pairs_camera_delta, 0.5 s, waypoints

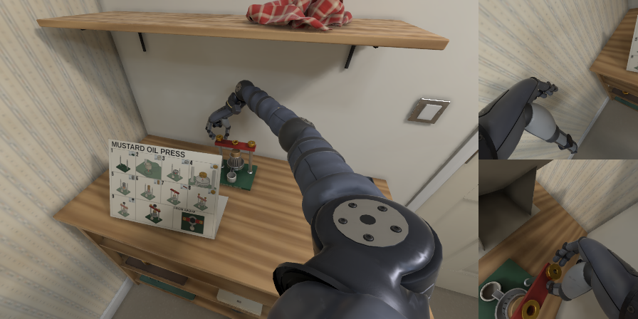R -85 -100 838, 0 76 65, -99 -8 9, 37, tips 15 21 125, 24 73 125, 6 73 125, -10 40 66, -22 39 59. L -543 132 215, 0 75 66, 73 45 -51, 96, tips 15 12 123, 21 -106 124, 4 -106 125, -13 -107 122, -28 -104 102. Base. Head -47 41. Camera 669, 0 -75 -66

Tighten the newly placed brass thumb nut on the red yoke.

R: position x=+0 y=+1 z=+0 rotation rx=+0.5 ry=-3.6 rz=-3.4 thumb thumb_x=+0 thumb_y=+0 thumb_z=+0 index index_x=+0 index_y=+0 index_z=+0 middle middle_x=+0 middle_y=+0 middle_z=+0 ring ring_x=+0 ring_y=+0 ring_z=+0 little little_x=+0 little_y=+0 little_z=+0 | L: position x=+0 y=+0 z=+0 | base forward=+0 left=+0 turn_left=+0.0 | head pan=+0.1 tilt=+0.0
